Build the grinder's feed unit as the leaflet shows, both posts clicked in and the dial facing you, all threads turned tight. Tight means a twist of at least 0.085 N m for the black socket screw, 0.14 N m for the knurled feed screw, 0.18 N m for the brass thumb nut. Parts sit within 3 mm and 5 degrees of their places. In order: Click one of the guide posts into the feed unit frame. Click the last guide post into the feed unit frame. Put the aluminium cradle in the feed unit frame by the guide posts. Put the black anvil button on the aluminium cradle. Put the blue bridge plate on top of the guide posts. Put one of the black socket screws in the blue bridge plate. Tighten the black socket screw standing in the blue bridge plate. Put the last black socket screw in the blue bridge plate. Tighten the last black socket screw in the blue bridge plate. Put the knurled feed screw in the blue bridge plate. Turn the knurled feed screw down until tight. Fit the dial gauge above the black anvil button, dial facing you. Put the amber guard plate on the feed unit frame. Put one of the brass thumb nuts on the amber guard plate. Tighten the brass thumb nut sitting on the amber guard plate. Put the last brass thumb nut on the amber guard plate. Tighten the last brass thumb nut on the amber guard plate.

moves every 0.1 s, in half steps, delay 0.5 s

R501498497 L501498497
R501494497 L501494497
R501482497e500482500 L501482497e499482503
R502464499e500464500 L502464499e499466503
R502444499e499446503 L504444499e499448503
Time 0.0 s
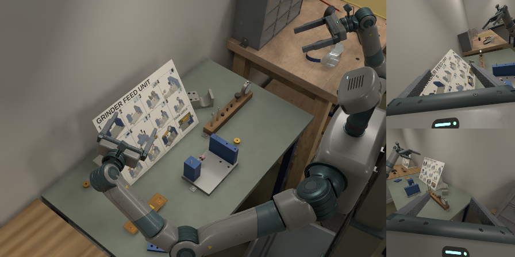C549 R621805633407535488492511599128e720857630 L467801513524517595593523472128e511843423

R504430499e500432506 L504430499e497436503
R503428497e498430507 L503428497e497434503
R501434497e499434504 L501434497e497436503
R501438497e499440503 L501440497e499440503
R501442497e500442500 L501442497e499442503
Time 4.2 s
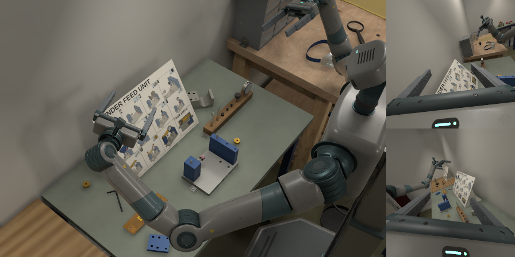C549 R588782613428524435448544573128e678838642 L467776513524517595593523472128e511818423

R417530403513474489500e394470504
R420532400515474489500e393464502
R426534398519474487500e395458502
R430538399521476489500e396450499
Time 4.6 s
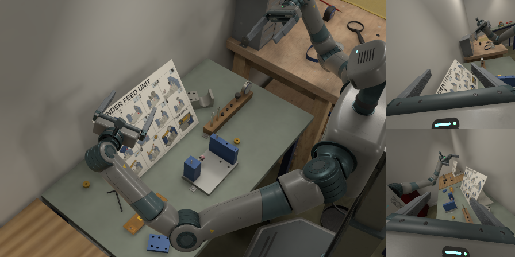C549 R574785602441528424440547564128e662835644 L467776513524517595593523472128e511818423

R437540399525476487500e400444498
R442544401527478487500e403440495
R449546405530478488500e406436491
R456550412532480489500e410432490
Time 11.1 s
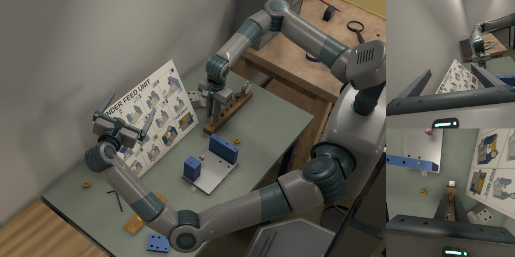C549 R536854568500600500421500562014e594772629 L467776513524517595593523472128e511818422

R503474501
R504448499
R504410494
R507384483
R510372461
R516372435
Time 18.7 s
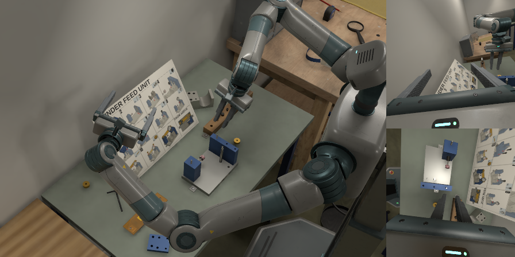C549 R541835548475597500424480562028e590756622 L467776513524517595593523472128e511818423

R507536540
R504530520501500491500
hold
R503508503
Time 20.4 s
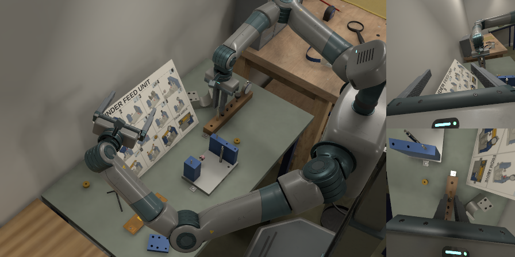C549 R542850576500600500421500561020e601767635 L467777513524517595593522472128e511818422

hold
hold
hold
R503498501
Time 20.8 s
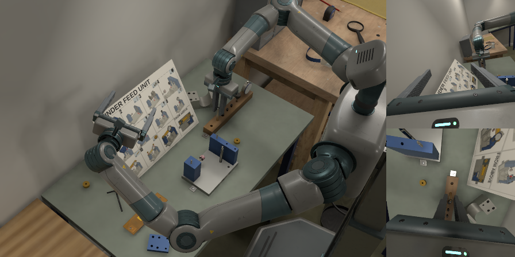C549 R542854576500600500422500562020e601770635 L467776513524517595593523472128e511818422

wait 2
R502476499e502484499
R504448499e506468500
R503410497e507446496
R506386487e508436493
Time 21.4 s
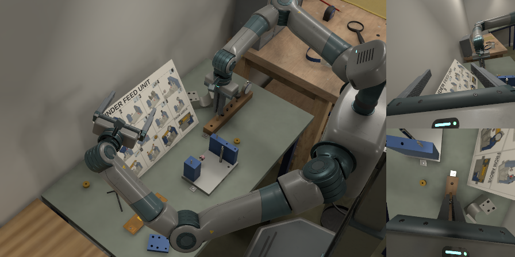C549 R542854576500600500422500562008e601770635 L467777513524517595593523472128e511818422

R511384456e492432477
R516396423e474436460
R521422387500498500500e454446444
R525444367e441454431
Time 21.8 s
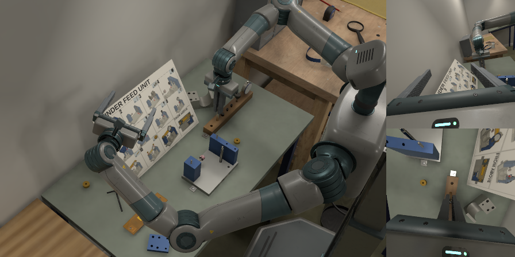C549 R542850576500600500422500562008e602766635 L466777513524517595593522472128e511818422

R527460356
R529466353
R530468351
R529472353
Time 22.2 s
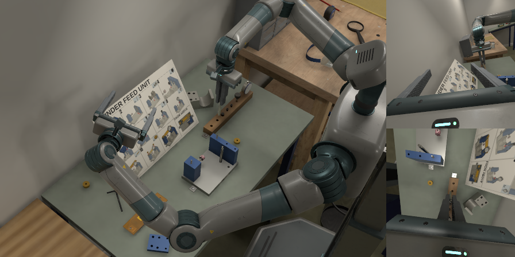C549 R543833569500600500422500562008e599755630 L467776513524517595593523472128e511818422

R528490358
R526518369
R521562404e444526426
R514600442e455550454
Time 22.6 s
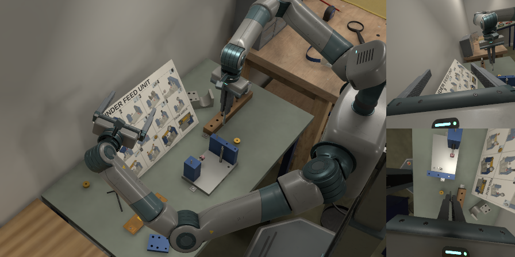C549 R547826547500600501421500561008e589748617 L467777513524517595593522472128e511818422

R509614476
R504606494
R502582499
R504558499
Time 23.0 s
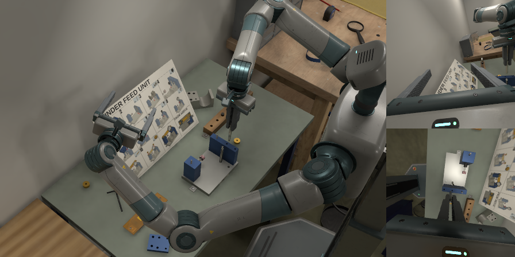C549 R551826525500600501421500562008e579747602 L467776513524517595593523472128e511818423

R504538499
R504526501
hold
R503506501
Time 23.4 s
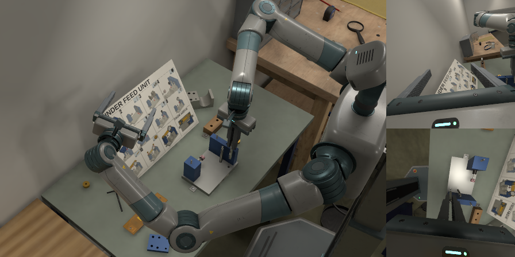C549 R551842520500600500421500562008e574756599 L467777513524517595593522472128e511818423

R503502501
hold
hold
hold
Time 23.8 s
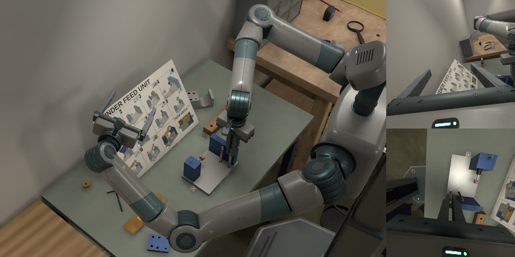C549 R552849520500600500421500561008e573759599 L467776513524517595593523472128e511818423

hold
R503502501
R503506501
R503510501
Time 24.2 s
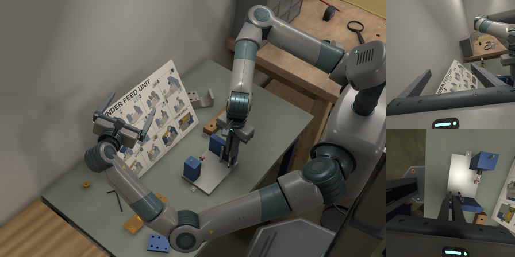C549 R552850520500600500421500561008e573760599 L467777513524517595593522472128e511818423

R503512501
R503512501
R503512501
R503512501
R503512501
R503512501
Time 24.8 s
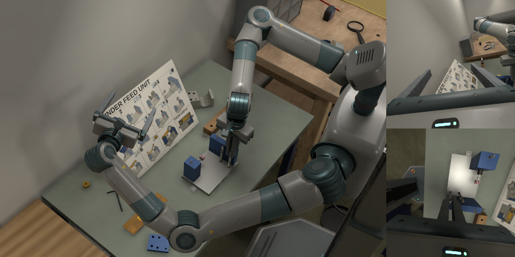C549 R551851520500600500421500561008e573761599 L467776513524517595593523472128e511818423

R503510501
R503498501
hold
hold
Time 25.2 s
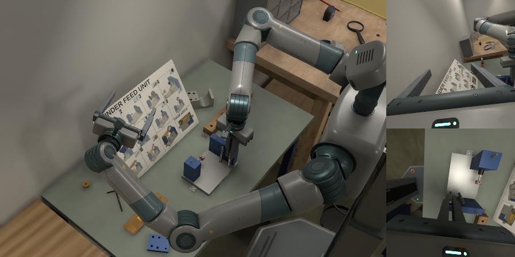C549 R551853520500600500421500561008e572762599 L467776513524517595593523472128e511818423

hold
hold
hold
R503502501
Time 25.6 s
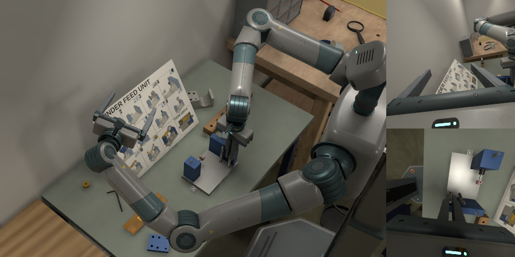C549 R551854520500600500421500561008e572763599 L467776513524517595593523472128e511818423

R503506501
hold
hold
R503500501
R503494501
R503492501
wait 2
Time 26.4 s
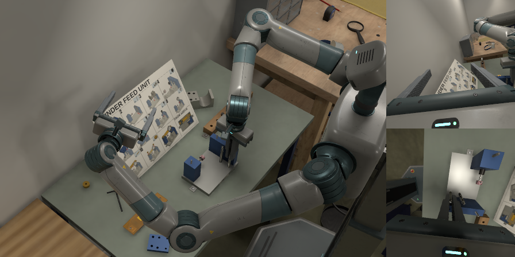C549 R552854520500600500421500561008e572763599 L467776513524517595593523472128e511818423

hold
R504498501
hold
hold
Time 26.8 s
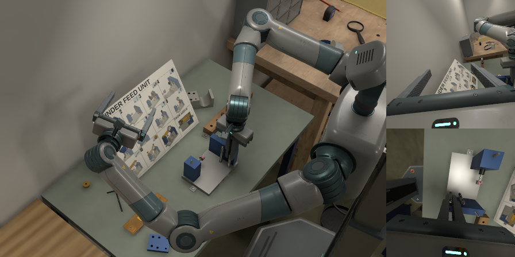C549 R551854520500600500421500561008e572763599 L466777513524517595593522472128e511818423

hold
R503498501
hold
hold
hold
R503498501500500500514
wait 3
R504492501
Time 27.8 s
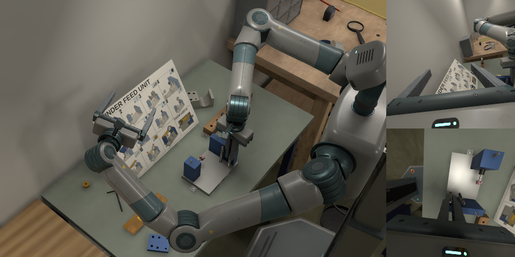C549 R552854520500600500421500561008e572763599 L467776513524517595593523472128e511818423

R504470501
R501444504501498502503
R494416519502486506500
R484408539503468514508
R471430571506442523500
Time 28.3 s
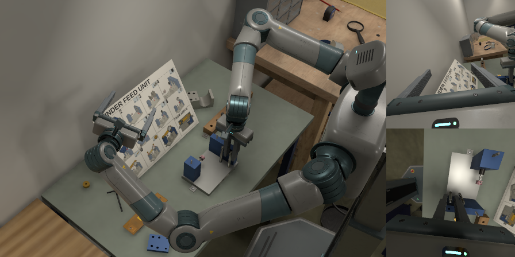C549 R551854520500600500421500561022e572763599 L467777513524517595593523472128e511818423

R457464599510420530508
R449494618518406534500e563498593
R443508627523400537508e570504597
R444512629529398535500
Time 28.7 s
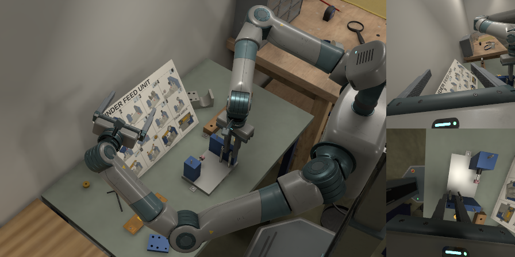C549 R551846521499600500419499559033e575756601 L467777513524517595593522472128e511818423

R446514628533396529508
R447514632536396520500
R450516633537396511509e571502567
R453516630536400501500e564486552
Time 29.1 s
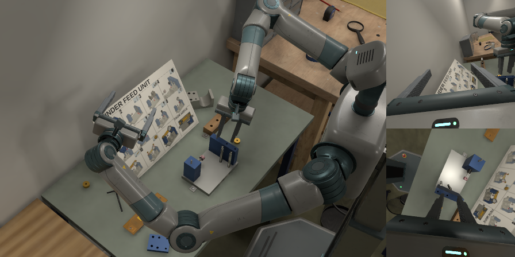C549 R544840536482598502404482521049e585754615 L467776513524517595593523472128e511818423

R457516624534404493507e550484536
R463514616531408485500
R467514610527412478500
R470514605523414473508
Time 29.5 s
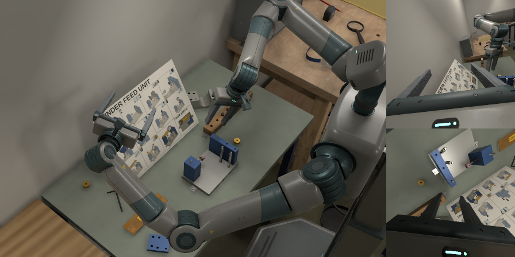C549 R535843556466594503412469464066e596756628 L467776513524517595593523472128e511818422

R471514603518416471500
R473516602514416468507
R475516601512416466500e473558496
R475516601508414466500e465568491
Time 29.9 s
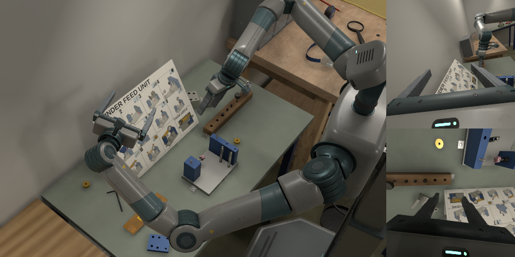C549 R529845573467594503437480425073e603753633 L467776513524517595593523472128e511818422

R480526585505426471500e464566487
R487538561502446480500e468554486
R494542534501470489500e474536486
R499534515501486496500e484526491
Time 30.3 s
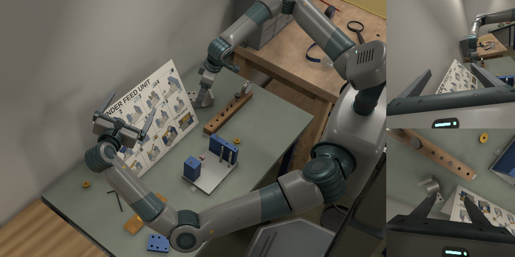C549 R523848589481598501476496403088e604756634 L467777513524517595593522472128e511818422

R502520506e490520495
Re492512496
hold
hold
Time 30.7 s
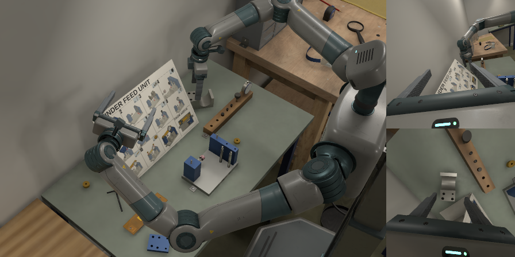C549 R519853604499600499519500402088e599767633 L466777513524517595593522472128e511818422

hold
hold
R502514499
R502532499500500500490
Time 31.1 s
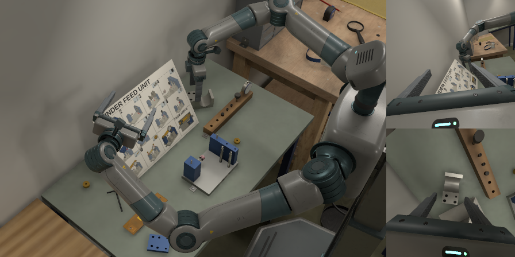C549 R519856605500600500522500403088e598769633 L467776513524517595593523472128e511818422

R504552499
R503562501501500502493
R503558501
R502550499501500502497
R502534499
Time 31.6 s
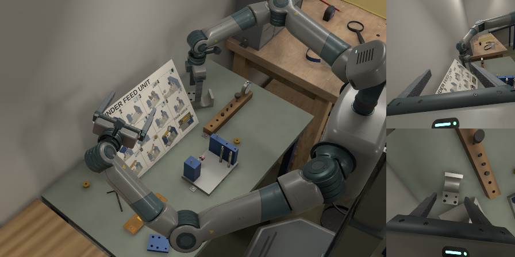C549 R519856605500600500522500403088e598769633 L467776513524517595593523472128e511818422

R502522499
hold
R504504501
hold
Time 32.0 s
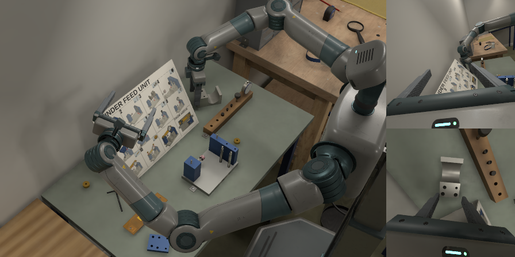C549 R519865605500600500522500402071e597774632 L467777513524517595593522472128e511818422

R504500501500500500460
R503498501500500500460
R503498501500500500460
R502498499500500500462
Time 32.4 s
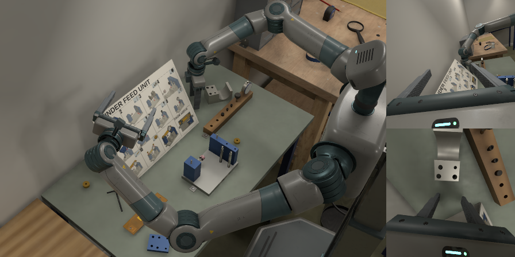C549 R519870605500600500522500402068e596777632 L467776513524517595593523472128e511818422

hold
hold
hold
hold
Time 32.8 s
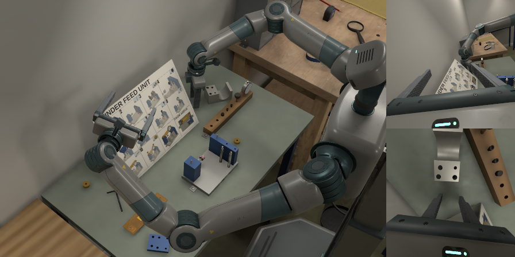C549 R519871605500600500522500402029e596777632 L467776513524517595593523472128e511818422

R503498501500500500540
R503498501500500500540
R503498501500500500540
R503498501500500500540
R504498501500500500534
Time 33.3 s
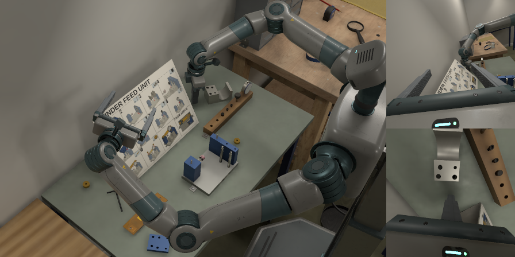C549 R519871605500600500522500402000e596777632 L467776513524517595593523472128e511818422

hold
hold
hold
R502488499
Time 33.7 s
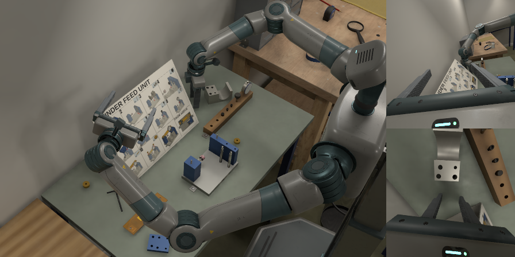C549 R519871605500600500522500402071e596777632 L467776513524517595593523472128e511818422

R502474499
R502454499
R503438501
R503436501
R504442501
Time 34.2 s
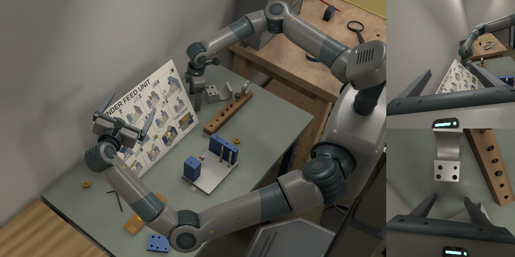C549 R519871605500600500522500402090e596777632 L467776513524517595593523472128e511818422

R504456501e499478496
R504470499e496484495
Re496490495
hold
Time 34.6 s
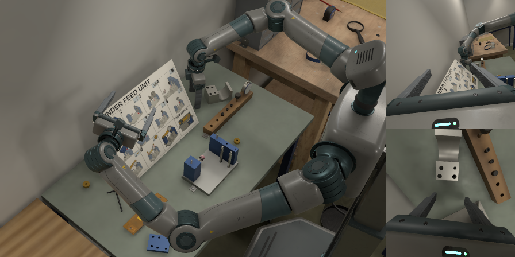C549 R519864605500600500522500402090e597773633 L467776513524517595593523472128e511818422

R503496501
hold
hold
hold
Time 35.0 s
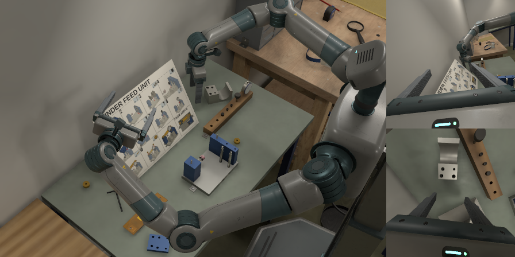C549 R519857605500600500522500402090e598769633 L467776513524517595593523472128e511818422

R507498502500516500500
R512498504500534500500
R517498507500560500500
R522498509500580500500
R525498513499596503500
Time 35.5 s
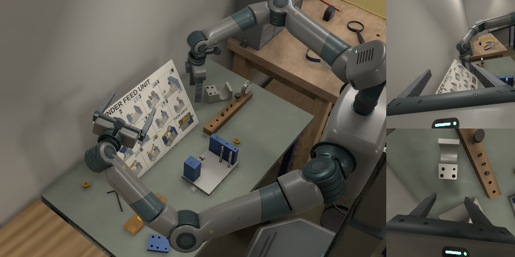C549 R519857605500600500522500402090e598769632 L467777513524517595593522472128e511818422

R528498514499604503500e516488511
R528498514499608503500e516488511
R527498512500610500500e513484506
R528498514500610500500e513488508
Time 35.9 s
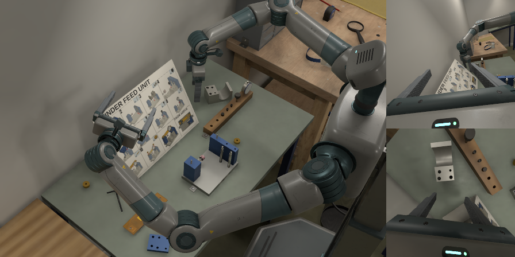C549 R521857606500600500497500400090e599768633 L467776513524517595593523472128e511818422

R527498512500610500500e513486506
R528498514498610501500e513490508
R528498514498610501500e515486508
R530498513498610501500
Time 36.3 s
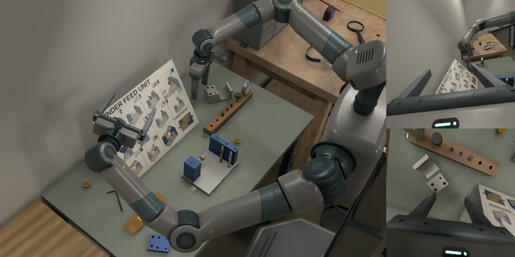C549 R525857608499600500444500417090e602766636 L467776513524517595593523472128e511818422

R528498514500610500500
R529498511500612500500
R529500511500612500500
R527498512500610500500
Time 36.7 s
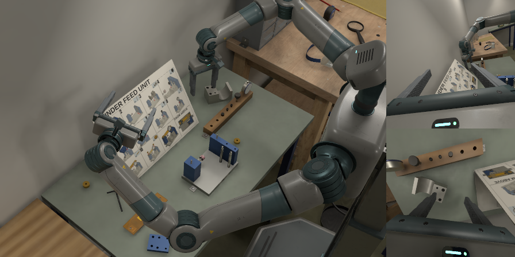C549 R528857610500600500410500456090e605763637 L467777513524517595593523472128e511818422

R528498514498610501500e515484506
R528498514498608501500
R527498512500606500500
R525498511500594500500
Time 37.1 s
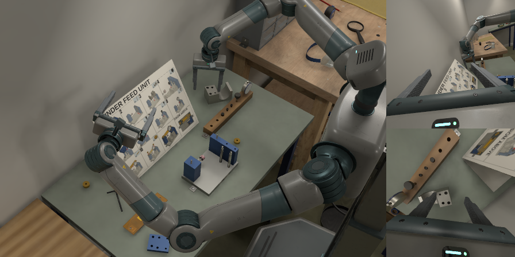C549 R532857612500600500403500522090e609760639 L467776513524517595593523472128e511818422

R522498508500580500500
R517498507500560500500
R512498504500542500500
R508498504500524500500
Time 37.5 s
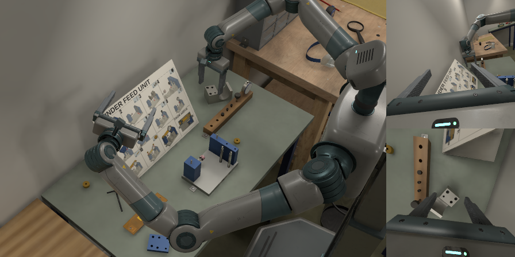C549 R536857614500600500431500573090e612757640 L467776513524517595593523472128e511818422

hold
hold
hold
hold
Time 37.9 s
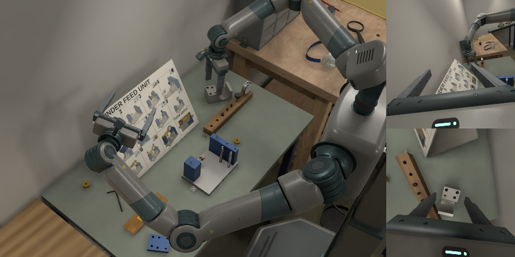C549 R539857615500600500461500592090e613756641 L467776513524517595593523472128e511818422

R504514499
R504530499500502500489
R504552499500504500500e482526496
R502562499500504500490
R504558499
R502548499501502502497e489544504
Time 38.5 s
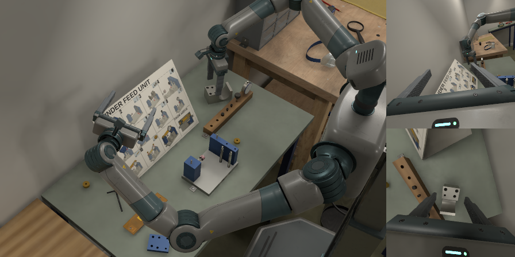C549 R539857615500600500468500595090e614756641 L467776513524517595593523472128e511818422

R504532501e493536504
R504522501
R503510501
hold
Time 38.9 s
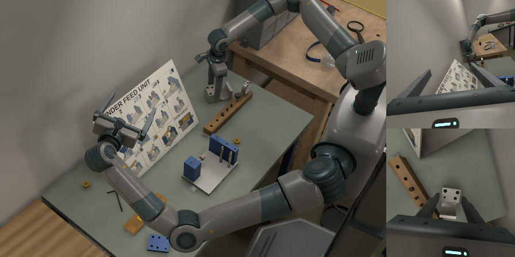C549 R539864615500600500469500595071e612760641 L467776513524517595593523472128e511818422

hold
R502498499500500500460
R502498499500500500460
R502498499500500500460
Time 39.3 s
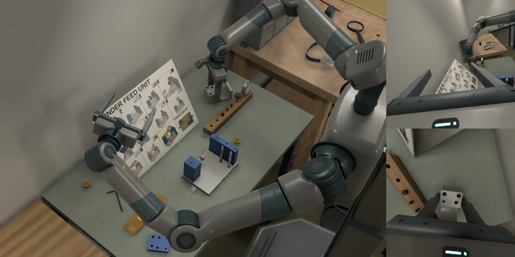C549 R539870615500600500470500595068e611764641 L467776513524517595593523472128e511818422

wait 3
R503498501500500500460
R503498501500500500490
R503498501500500500490
R503498501500500500490
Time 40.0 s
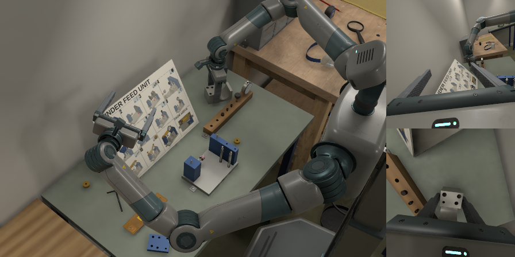C549 R539870615500600500470500595068e611764641 L467776513524517595593523472128e511818422

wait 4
R504476499500498500500
R504450492500494500500
R503414478500476500500
R505390458500454500500
R507388432500428500500e497448484
R507404415500408500500e487456479
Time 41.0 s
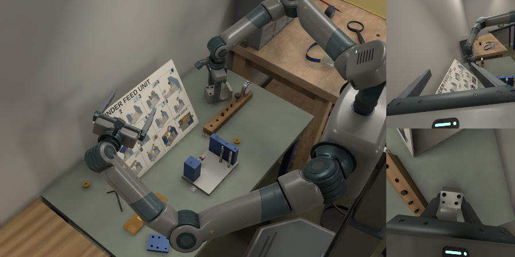C549 R539870615500600500470500595058e611764641 L467776513524517595593523472128e511818422

R507430403500396500500e472470474
R509452400499390498500e465480472
R508464398500388500500e461490471
R510472398500386500500e458494470
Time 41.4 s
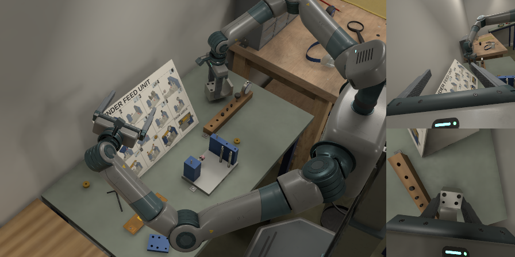C549 R539859612500600500457500590058e613757641 L467776513524517595593522472128e511818422

R510472398500386500500e458494468
R512474397500386500500e452500463
R510474398500386500500e451498462
R508476398500386500500e451500460
